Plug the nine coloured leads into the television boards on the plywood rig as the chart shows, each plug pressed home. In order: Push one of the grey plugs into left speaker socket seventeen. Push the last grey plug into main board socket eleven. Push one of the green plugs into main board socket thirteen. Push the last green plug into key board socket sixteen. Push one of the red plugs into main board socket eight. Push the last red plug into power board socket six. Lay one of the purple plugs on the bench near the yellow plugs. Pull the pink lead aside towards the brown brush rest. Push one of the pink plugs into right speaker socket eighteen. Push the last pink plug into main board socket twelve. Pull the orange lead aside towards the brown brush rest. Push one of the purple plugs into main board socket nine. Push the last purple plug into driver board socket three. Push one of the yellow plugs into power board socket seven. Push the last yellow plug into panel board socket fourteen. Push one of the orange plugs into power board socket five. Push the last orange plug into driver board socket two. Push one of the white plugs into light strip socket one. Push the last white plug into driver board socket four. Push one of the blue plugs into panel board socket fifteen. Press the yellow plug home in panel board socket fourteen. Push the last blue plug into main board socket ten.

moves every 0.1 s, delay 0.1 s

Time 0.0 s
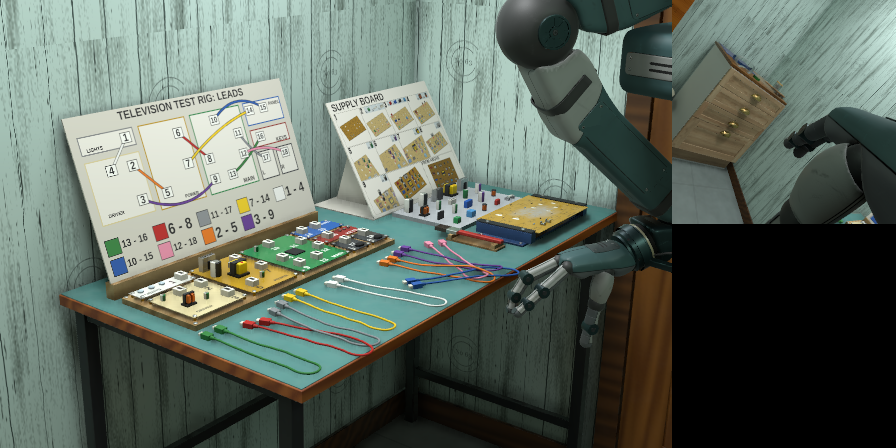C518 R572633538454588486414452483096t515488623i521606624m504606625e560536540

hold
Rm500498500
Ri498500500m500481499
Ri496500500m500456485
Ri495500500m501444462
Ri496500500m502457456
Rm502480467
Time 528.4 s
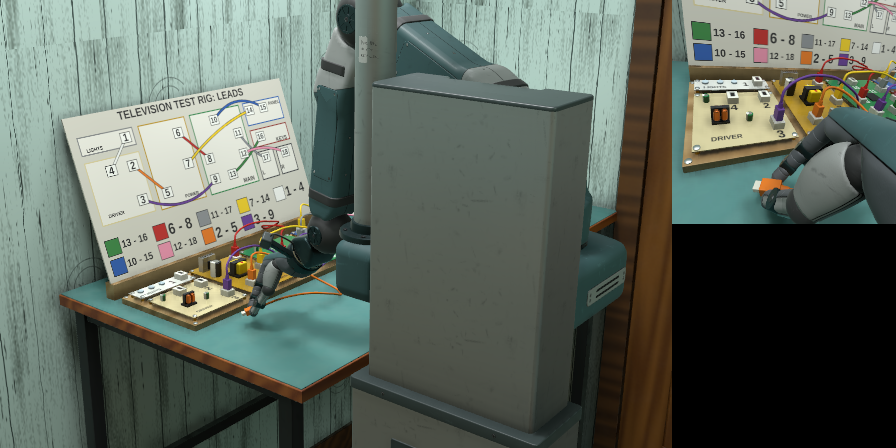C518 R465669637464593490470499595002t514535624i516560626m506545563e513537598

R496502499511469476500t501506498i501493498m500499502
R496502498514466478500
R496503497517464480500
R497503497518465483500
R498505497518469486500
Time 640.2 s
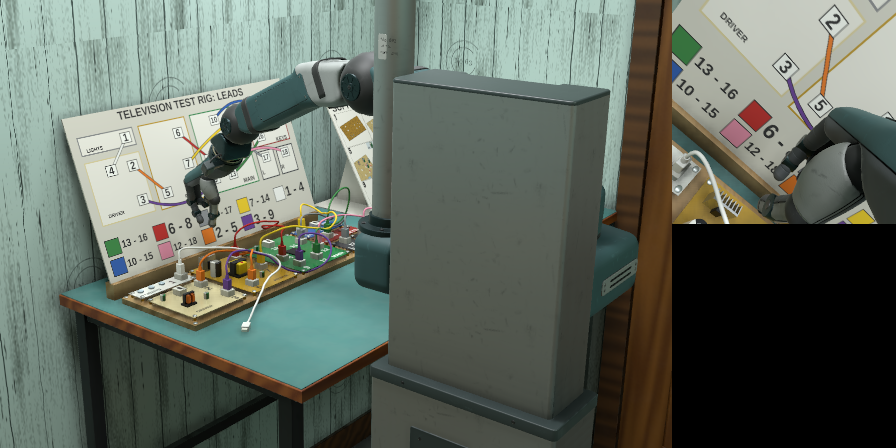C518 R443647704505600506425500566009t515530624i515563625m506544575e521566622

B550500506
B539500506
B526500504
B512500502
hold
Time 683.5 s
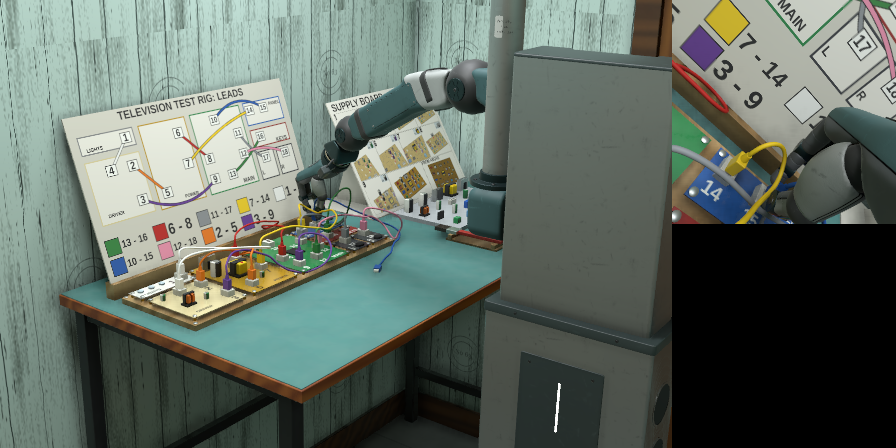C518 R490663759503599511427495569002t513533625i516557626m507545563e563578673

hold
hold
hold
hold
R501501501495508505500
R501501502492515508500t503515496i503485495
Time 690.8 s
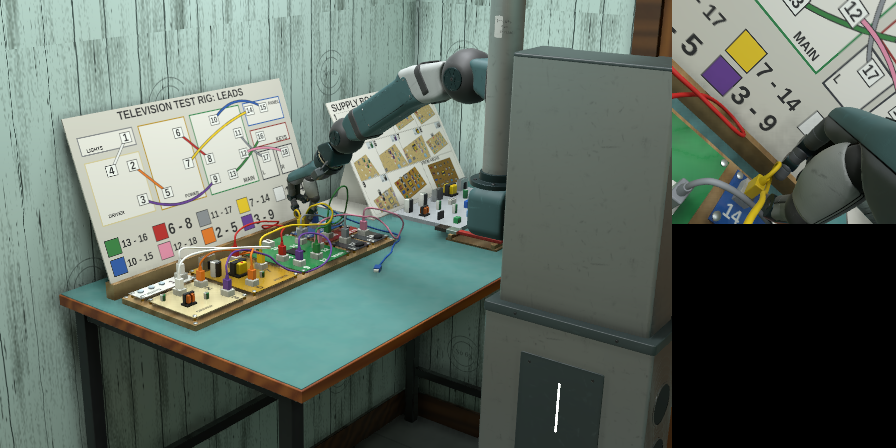C518 R484663752500599513426491566009t515530624i515565625m506543575e561573670

R497504493t500499500
hold
hold
hold
R502497504t500499500
R504493508500501500500
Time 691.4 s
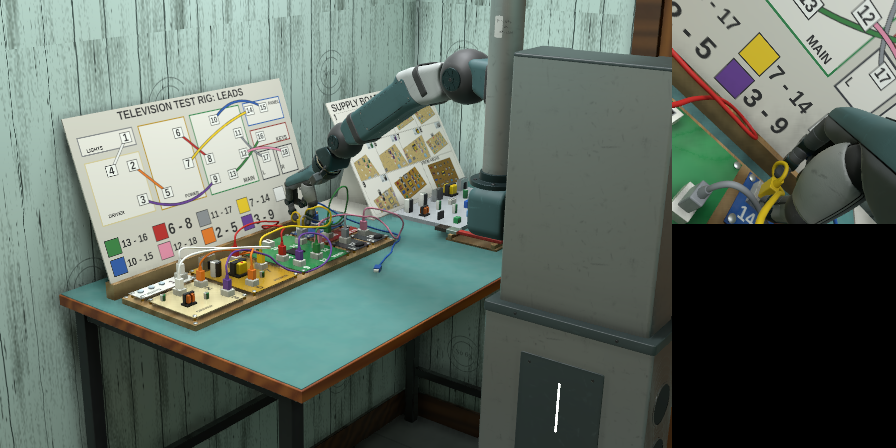C518 R484664751500599513425491566010t515529624i515565626m506543575e560572670

R505487510i500501499
R504481508500501500500
R503474507500501500500
R503470505
R504467504500501500500t501504499i501499500m500500499
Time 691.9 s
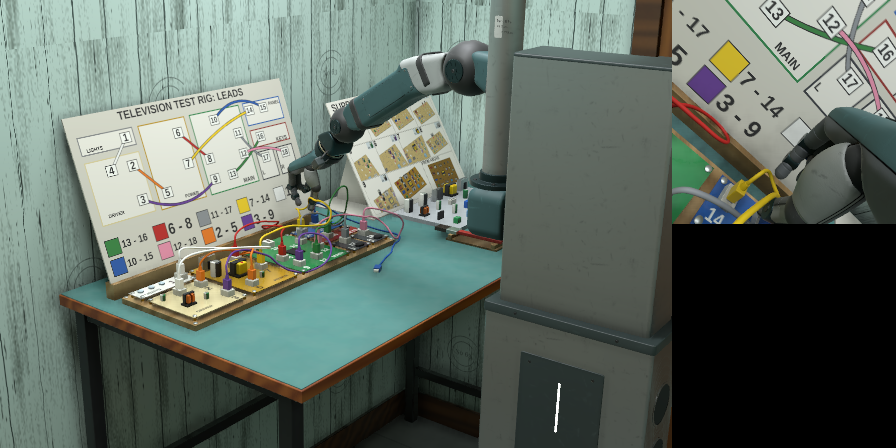C518 R486652755500599513427491567011t515528624i515566625m506543575e562567671

R505467503t501509498i501493499m500500497
R505466501t500503499i500500501m500500499
R504469500t500506499i500496499m500500498
R503480500t499495501i499504501m500500502
hold
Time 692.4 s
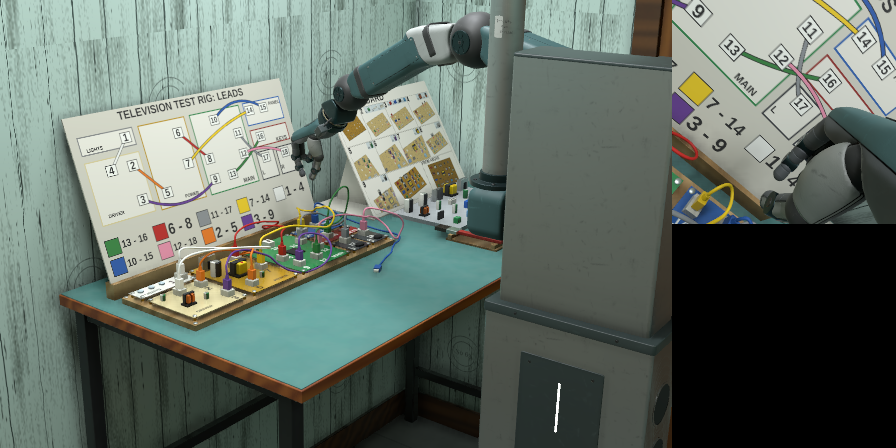C518 R488638756500599513427491568005t515533623i516563625m506543573e564555669

hold
R500500499t500497501
hold
hold
R489506490500498500500t501501500
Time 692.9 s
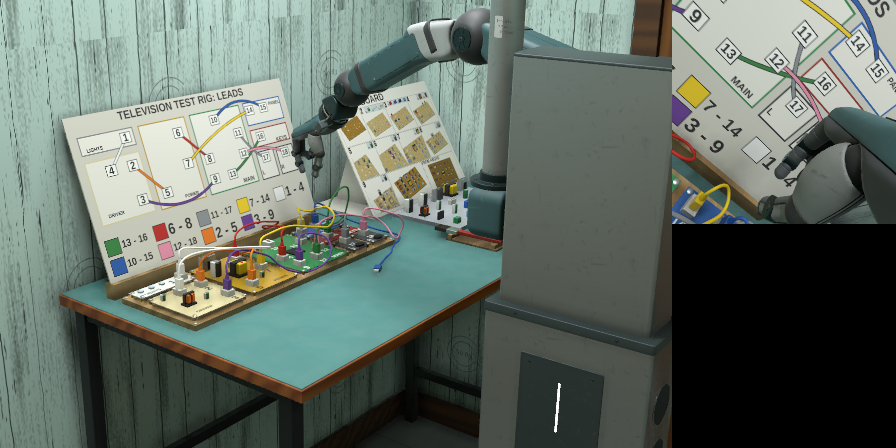C518 R488638755500599513427491568011t515528624i515566625m506543575e564555669

R479513480500496500500i500499500
R477519478500496500500
R483521484500497500500
R491526491i500499500
R495529495500499500500
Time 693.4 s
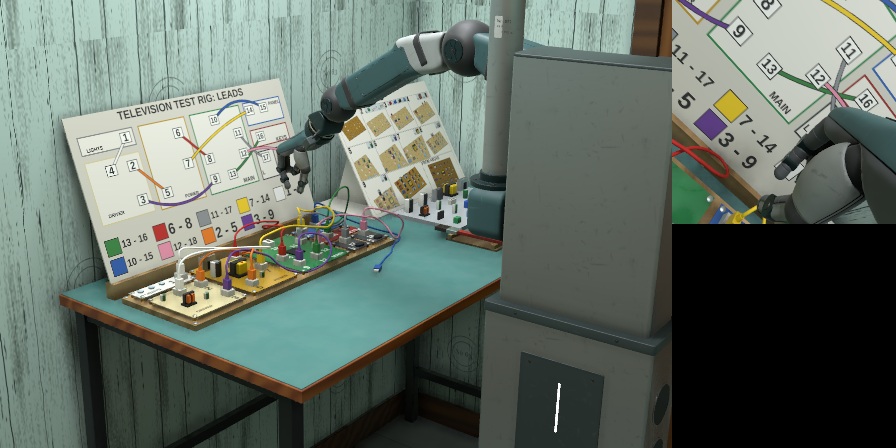C518 R479649747500599513423492564009t515529624i515565625m506543575e560561667

R499530498
R501528500
R503523502
R505519502500501501500
R506513503
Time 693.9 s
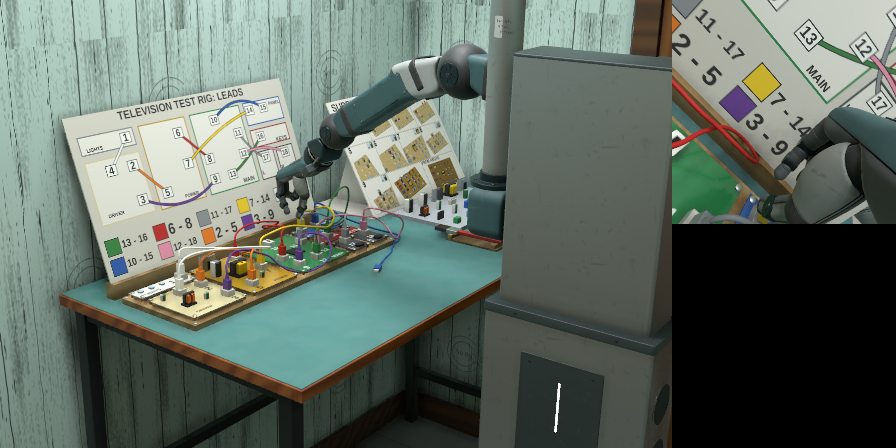C518 R480662748500599513424492564009t515529624i515564625m506543575e559571668

R507510504500501500500
R507506506500501500500
R508504507500502500500
hold
hold
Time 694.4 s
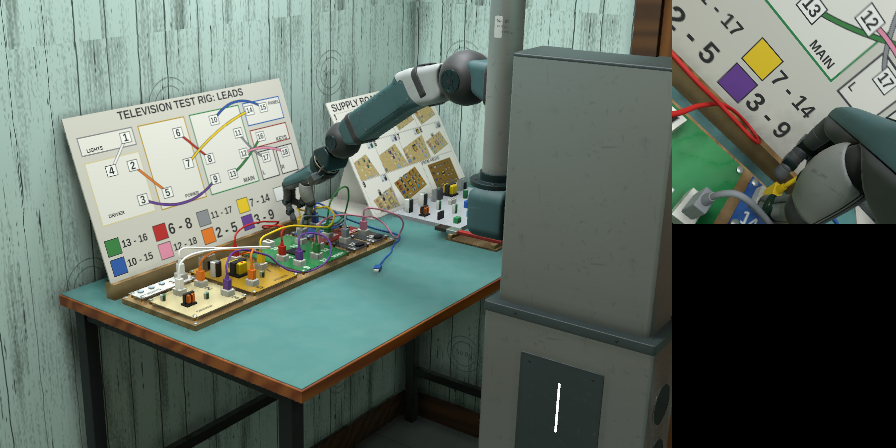C518 R483664750500599513425492566009t515529624i515564625m506543575e560573670

hold
Rt499505500i500495500
hold
Rt500505500i501495500
Rt500505500i501495500
Rt500502499i500497499
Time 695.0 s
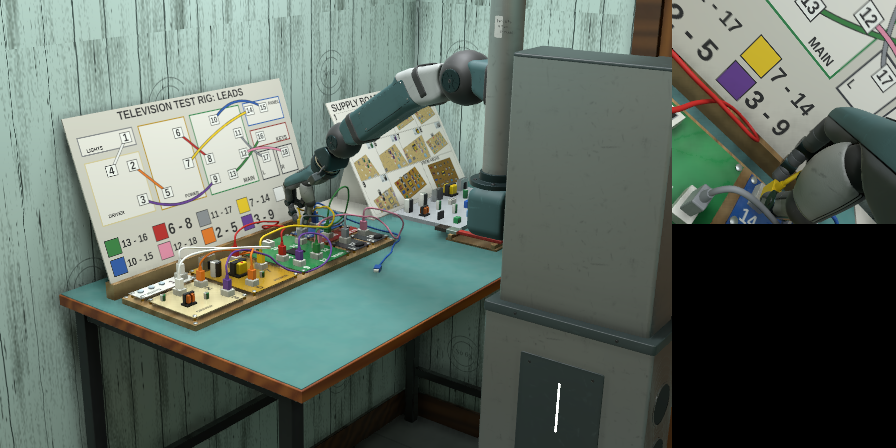C518 R483664750500599513425492566003t515534625i516560626m506543575e560573670

Rt501508498i501491498m500500498
Rt501514495i502486495m500500497
Rt502515495i503485495
Rm500500497
Ri502486495m500500497
Rt501514496m500500497
